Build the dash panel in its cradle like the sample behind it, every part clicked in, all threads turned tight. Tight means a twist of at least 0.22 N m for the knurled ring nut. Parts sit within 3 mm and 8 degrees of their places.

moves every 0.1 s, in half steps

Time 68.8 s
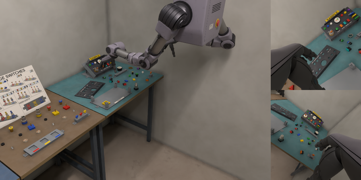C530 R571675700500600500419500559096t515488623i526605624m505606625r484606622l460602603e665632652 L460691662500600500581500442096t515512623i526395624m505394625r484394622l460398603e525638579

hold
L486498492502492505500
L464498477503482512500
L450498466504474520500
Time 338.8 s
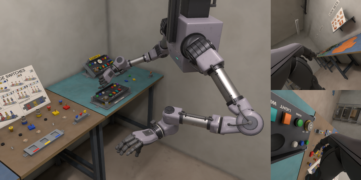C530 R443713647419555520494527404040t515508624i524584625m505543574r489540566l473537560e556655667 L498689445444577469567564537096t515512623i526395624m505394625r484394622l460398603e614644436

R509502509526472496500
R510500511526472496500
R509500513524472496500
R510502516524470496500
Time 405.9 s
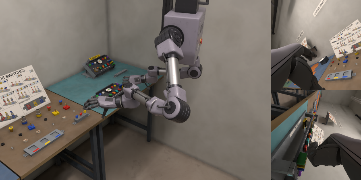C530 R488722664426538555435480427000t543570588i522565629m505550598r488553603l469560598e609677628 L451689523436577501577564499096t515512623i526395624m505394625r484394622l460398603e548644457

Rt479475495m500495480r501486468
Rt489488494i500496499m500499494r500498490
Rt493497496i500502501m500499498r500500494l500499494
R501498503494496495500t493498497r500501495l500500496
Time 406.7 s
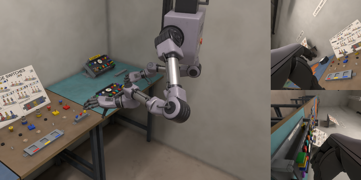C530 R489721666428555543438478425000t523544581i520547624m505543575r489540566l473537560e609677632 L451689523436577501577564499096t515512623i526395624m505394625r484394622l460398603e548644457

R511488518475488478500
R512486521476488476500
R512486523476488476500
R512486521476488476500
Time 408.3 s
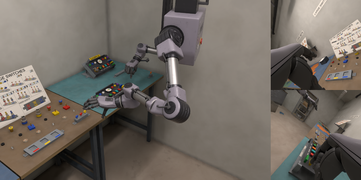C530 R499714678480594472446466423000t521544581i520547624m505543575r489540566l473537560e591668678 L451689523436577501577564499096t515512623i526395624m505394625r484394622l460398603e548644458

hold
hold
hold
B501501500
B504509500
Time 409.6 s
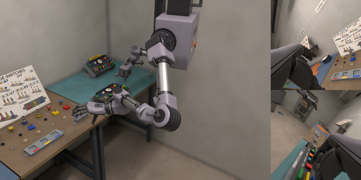C530 R488714665481594472445466424000t521544581i520547624m505543575r489540566l473537560e580668664 L440690510436577502577564498096t515512623i526395624m505394625r484394622l460398603e536644443

hold
hold
hold
R500516500
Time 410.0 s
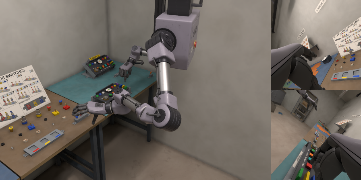C530 R488714665481594472445466424000t521544581i520547624m505543575r489540566l473537560e580668664 L440689510436577501577564498096t515512623i526395624m505394625r484394622l460398603e536644444

R501532498
R503536499
R503532499502502501500
R502518501
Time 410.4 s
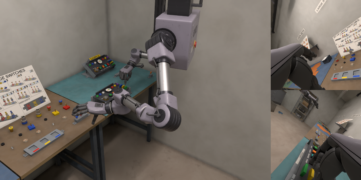C530 R488721664480594472445466424000t521544581i520547624m505543575r489540566l473537560e578669662 L440689510436577501577564498096t515512623i526395624m505394625r484394622l460398603e536644444

hold
hold
hold
R500512500
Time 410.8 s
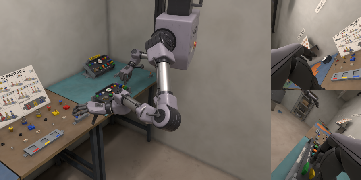C530 R488722665480594473445466424000t521544581i520547624m505543575r489540566l473537560e578670661 L440689510436577501577564498096t515512623i526395624m505394625r484394622l460398603e536644444

R500526500500498500500
R501536503
R502536505
R505534509
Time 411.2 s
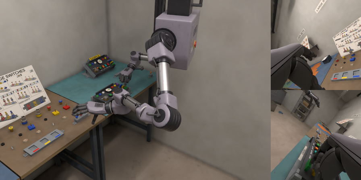C530 R488726665480594471446465424000t521544581i520547625m505543575r489540566l473537560e576670660 L440689510436577501577564498096t515512623i526395624m505394625r484394622l460398603e536644444

R505538504
R503540499503502499500
R499500493500500500500
R499500493
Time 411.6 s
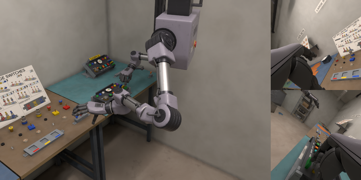C530 R489726666480593470446464424000t521544581i521552626m505543575r489540566l473537560e576670661 L440690510436577501577564499096t515512623i526395624m505394625r484394622l460398603e536644444

Ri500494498
hold
hold
R500492496504502500500
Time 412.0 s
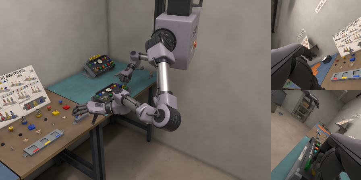C530 R488726665480593470446464424000t521544581i520547625m505543575r489540566l473537560e575670661 L440689510436577501577564498096t515512623i526395624m505394625r484394622l460398603e536644444

R497484497507504499500
R482484510
R468492523i500501500
R474498519
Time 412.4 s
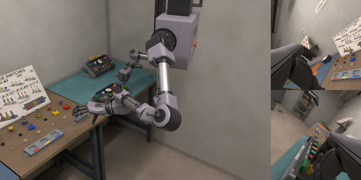C530 R485723667480594473445466424000t521544581i520546624m505543575r489540566l473537560e573670661 L440689510436577501577564498096t515512623i526395624m505394625r484394622l460398603e536644444

hold
R503500499
hold
R497500501
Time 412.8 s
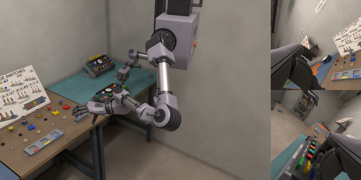C530 R483723668480594473445466424000t521544581i520547624m505543575r489540566l473537560e572670661 L440689510436577501577564498096t515512623i526395624m505394625r484394622l460398603e536644444

R500508500
R500516500498500499500
R500524504
R501530507
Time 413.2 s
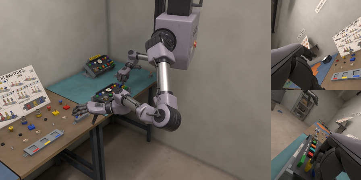C530 R483725668480594472445466424000t521544581i520547624m505543575r489540566l473537560e570670661 L440689510436577501577564498096t515512623i526395624m505394625r484394622l460398603e536644444

R504534506i500503501
R505538502i500502501
hold
R502532495
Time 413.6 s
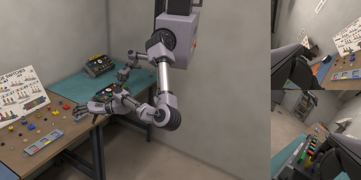C530 R484726670480593471445465424000t521544581i521554627m505543575r489540566l473537560e569669662 L440690510436577502577564499096t515512623i526395624m505394625r484394622l460398603e536644444

R500506487i499494498
R496480485i499493498
R480478500i499493498
R468488523
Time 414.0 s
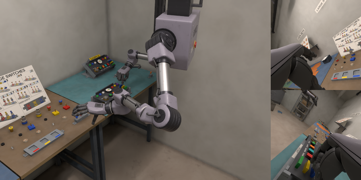C530 R482724669480594472445466424000t521544581i520547625m505543575r489540566l473537560e569670662 L440689509436577501577564498096t515512623i526395624m505394625r484394622l460398603e536644443

R473502521i500499500
R490516507i500501501
R504528502
R502530505
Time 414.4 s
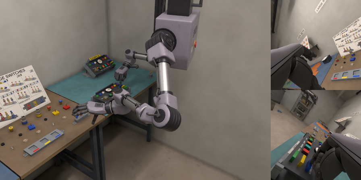C530 R478726672480594472445466424000t521544581i520546624m505543575r489540566l473537560e563669662 L440689510436577501577564498096t515512623i526395624m505394625r484394622l460398603e536644444

R503534508i500499500
R505538504i500498500
Ri500498499
R505530494i500495498
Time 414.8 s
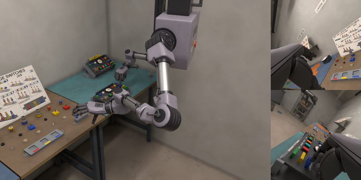C530 R478726674480593471445464424000t521544581i521553626m505543575r489540566l473537560e561668663 L440690510436577502577564499096t515512623i526395624m505394625r484394622l460398603e536644444

R503504488i500494498
R503480484
R498480466i500497499
R490494449
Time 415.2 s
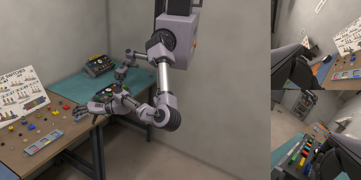C530 R478724670480594472445466424000t521543581i520545624m505543575r489540566l473537560e565670661 L440689510436577501577564498096t515512623i526395624m505394625r484394622l460398603e536644443

R489508438
R490512440
R493514466
R497518488
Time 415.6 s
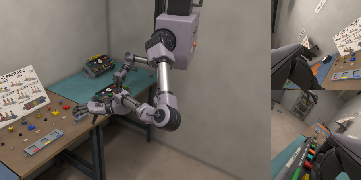C530 R476726659480594472445466424000t521543581i520545624m505543575r489540566l473537560e565674653 L440689510436577501577564498096t515512623i526395624m505394625r484394622l460398603e536644444

R501526503i500502501
R503532508
R503532508
R502536505i500501500
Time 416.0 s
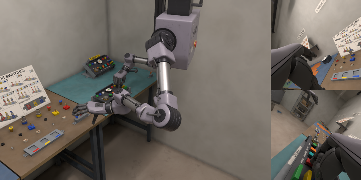C530 R477728659480594471445465424000t521544581i521549625m505543575r489540566l473537560e564673654 L440689510436577501577564498096t515512623i526395624m505394625r484394622l460398603e536644444

R502536501
R501532498i500497499
R499508493i499494498
R494482484i499493498
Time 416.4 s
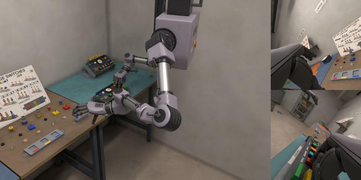C530 R477728660480594471445465424000t521544581i521550626m505543575r489540566l473537560e564673654 L440690510436577501577564499096t515512623i526395624m505394625r484394622l460398603e536644444

R478478466i500496499
R465484456
R472496465i500502501
hold
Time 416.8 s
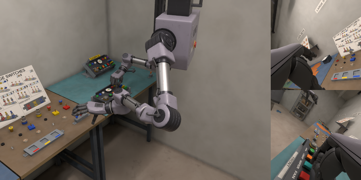C530 R471725652480594472445466424000t521544581i520546624m505543575r489540566l473537560e561675648 L440689509436577501577564498096t515512623i526395624m505394625r484394622l460398603e536644444

hold
hold
hold
hold
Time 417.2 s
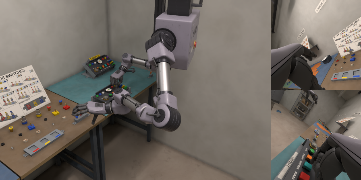C530 R471725652480594472445466424000t521544581i520546624m505543575r489540566l473537560e562675648 L440689510436577501577564498096t515512623i526395624m505394625r484394622l460398603e536644444

hold
R502502501
hold
hold
hold
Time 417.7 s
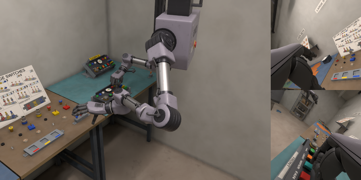C530 R472725652480594472445466424000t521544581i520546624m505543575r489540566l473537560e562675648 L440689510436577501577564498096t515512623i526395624m505394625r484394622l460398603e536644444

R500508500
R500518500
R501528503
R501532507
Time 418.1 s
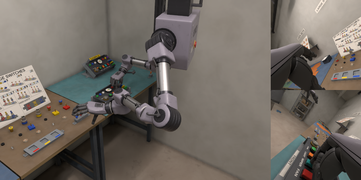C530 R471728652480594472445465424000t521544581i520548625m505543575r489540566l473537560e561675648 L440689510436577501577564498096t515512623i526395624m505394625r484394622l460398603e536644444

R503534508
R506536505i500499500
R504536502
R503532499
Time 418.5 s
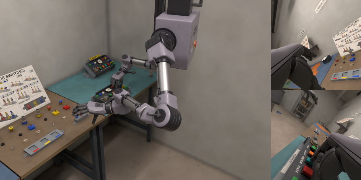C530 R472729654480593470445464424000t521544581i521553626m505543575r489540566l473537560e560674649 L440690510436577502577564498096t515512623i526395624m505394625r484394622l460398603e536644444

R500506491504502500500i499494498
R495482482
R479478464i499493498
R466486454
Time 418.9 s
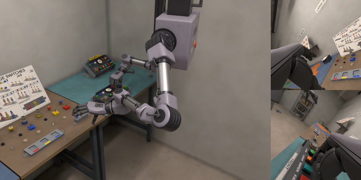C530 R469726649480594472445465424000t521544581i520546624m505543575r489540566l473537560e560676646 L440689510436577501577564498096t515512623i526395624m505394625r484394622l460398603e536644443

R474502466i500499500
R491516487i500501501
R502526505
R501530507
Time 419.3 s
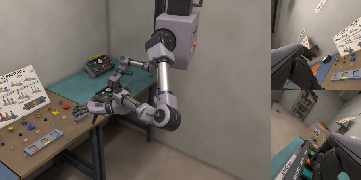C530 R467728646479594472445465424000t521544581i520547625m505543575r489540566l473537560e557676642 L440689510436577501577564498096t515512623i526395624m505394625r484394622l460398603e536644444

R504534506i500501500
R506536507
R505538504i500499500
R504532502
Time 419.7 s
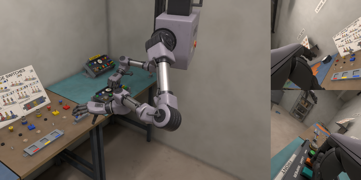C530 R467728647479593470446464424000t521544581i521550625m505543575r489540566l473537560e556676643 L440690510436577501577564498096t515512623i526395624m505394625r484394622l460398603e536644444

R503506497
R496482485i500496499
R476476461
R458482443
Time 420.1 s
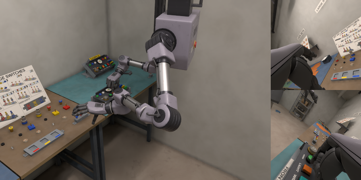C530 R464725641480594472445465424000t521544581i520547624m505543575r489540566l473537560e556677640 L440689510436577501577564498096t515512623i526395624m505394625r484394622l460398603e536644443

R467500456
R488514483
R504526506
R503532508
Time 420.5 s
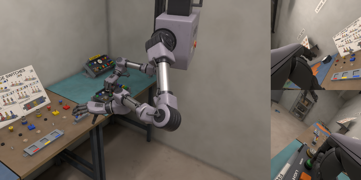C530 R461727638479594472445465424000t521544581i520548625m505543575r489540566l473537560e552677635 L440689510436577501577564498096t515512623i526395624m505394625r484394622l460398603e536644444

R504534506
R504538506
R505538504i500498499
R504532502
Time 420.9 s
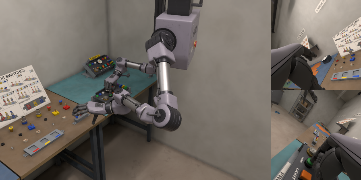C530 R461728638479593470446464424000t521544581i521551626m505543575r489540566l473537560e552676637 L440690510436577501577564498096t515512623i526395624m505394625r484394622l460398603e536644444

R502508496i500495498
R492482490i499493498
R452480485i499491497
R410486485i500498499
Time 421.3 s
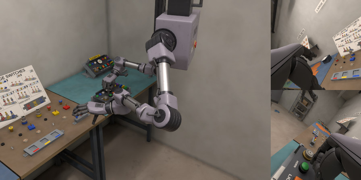C530 R458725637480594472445465424000t521544581i520545624m505543575r489540566l473537560e548676635 L440690510436577501577564498096t515512623i526395624m505394625r484394622l460398603e536644443

R387496483i500501501
R395500485
R439502490
R479500497
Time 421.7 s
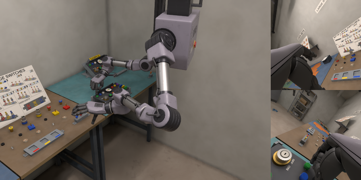C530 R437725633480594472445466424000t521544581i520546624m505543575r489540566l473537560e528667634 L439689510436577501576564498096t515512623i526395624m505394625r484394622l460398603e536644444

hold
hold
hold
hold
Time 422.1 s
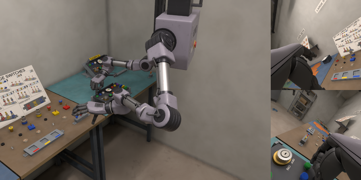C530 R437725634480594472445466424000t521544581i520546624m505543575r489540566l473537560e528667634 L440689510436577501577564498096t515512623i526395624m505394625r484394622l460398603e536644444

R502510501
R502520501
R501528503
R502532505
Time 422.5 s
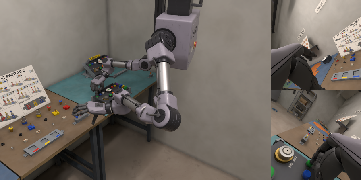C530 R437728634479594472445465424000t521544581i520547624m505543575r489540566l473537560e527666635 L440689510436577501577564498096t515512623i526395624m505394625r484394622l460398603e536644444

R506536507i500498500
R508540506i500498500
Ri500499500
R507534499
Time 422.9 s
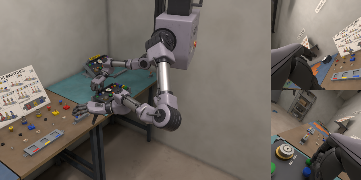C530 R437728635479593470446464424000t521544581i521550626m505543575r489540566l473537560e525665637 L440690510436577501577564498096t515512623i526395624m505394625r484394622l460398603e536644444

R505510494i500496499
R506484492
R518478513503500499500i499494498
R530486540i500499500
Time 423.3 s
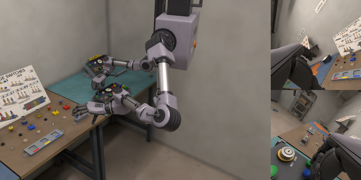C530 R439726635480594472445465424000t521544581i520545624m505543575r489540566l473537560e529668636 L440689509436577501577564498096t515512623i526395624m505394625r484394622l460398603e536644443

R525506538i500501500
R511518514i500502501
R502526501i500502501
R500532504
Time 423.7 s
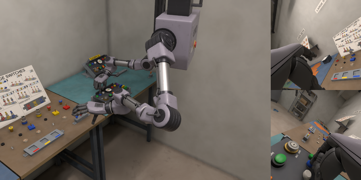C530 R442728640480594471445465424000t521544581i520546624m505543575r489540566l473537560e530667639 L440689510436577501577564498096t515512623i526395624m505394625r484394622l460398603e536644444

R503534508
R506538505
R506540501
R506534496
